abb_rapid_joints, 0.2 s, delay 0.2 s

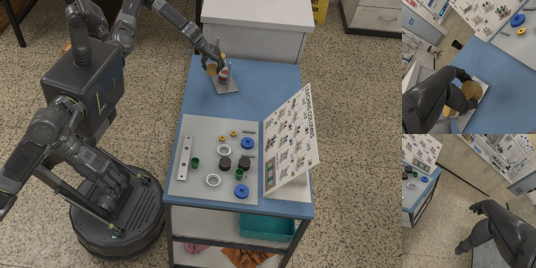R joints 121 88 -61 119 -81 107 -148, 301 -399 427, 0 0 -100, 100 0 0, 96, tips 15 -12 123, 21 106 124, 4 106 125, -13 107 122, -28 104 102. L joints 57 108 -66 126 61 -46 41, 350 479 155, -1 12 -99, -99 -12 -1, 43, tips 15 -18 124, 24 -76 126, 6 -76 125, -10 -42 56, -22 -41 52. Torso joints 257. Base. Camera 708 -855 1283, -18 63 -76, 95 32 3
T_ROB_R: MoveAbsJ [121.3,88.4,-60.9,119.1,-80.6,107.2,-148.1], vmax, fine, tool0;
T_ROB_R: g_MoveTo 96.0;
T_ROB_R: Set_thumb [15.0,-12.0,123.1];
T_ROB_R: Set_index [21.1,105.7,124.2];
T_ROB_R: Set_middle [3.9,106.3,125.3];
T_ROB_R: Set_ring [-12.5,106.7,121.6];
T_ROB_R: Set_little [-28.2,104.4,102.2];
T_ROB_L: MoveAbsJ [56.7,108.0,-66.0,126.3,61.4,-46.4,41.0], vmax, fine, tool0;
T_ROB_L: g_MoveTo 43.2;
T_ROB_L: Set_thumb [15.3,-17.9,124.3];
T_ROB_L: Set_index [23.8,-75.9,125.7];
T_ROB_L: Set_middle [6.1,-76.1,125.3];
T_ROB_L: Set_ring [-10.4,-41.8,56.3];
T_ROB_L: Set_little [-21.7,-41.1,51.7];
Set_torso [257.3];
Set_base [0.0,0.0,0.0];

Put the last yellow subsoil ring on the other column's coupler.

T_ROB_R: MoveAbsJ [121.3,88.4,-60.9,119.0,-80.7,107.1,-148.1], vmax, fine, tool0;
T_ROB_L: MoveAbsJ [53.8,104.6,-65.9,109.0,70.1,-40.1,27.8], vmax, fine, tool0;
T_ROB_L: g_MoveTo 28.4;
T_ROB_L: Set_thumb [16.1,-32.6,121.7];
T_ROB_L: Set_index [22.9,-68.1,124.6];
T_ROB_L: Set_middle [6.1,-68.3,123.4];
T_ROB_L: Set_ring [-10.6,-42.0,55.9];
T_ROB_L: Set_little [-21.0,-40.3,52.5];
Set_base [-0.1,-0.1,0.0];
